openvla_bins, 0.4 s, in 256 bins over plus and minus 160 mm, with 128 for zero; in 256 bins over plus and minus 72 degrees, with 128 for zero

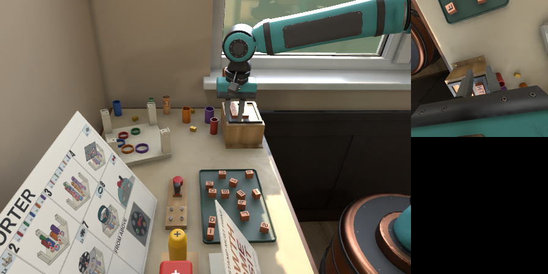R 86 -62 895, -2 82 57, -100 -1 -3, 27. Camera 572, 3 -83 -56

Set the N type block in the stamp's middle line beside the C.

97 193 78 127 131 130 62
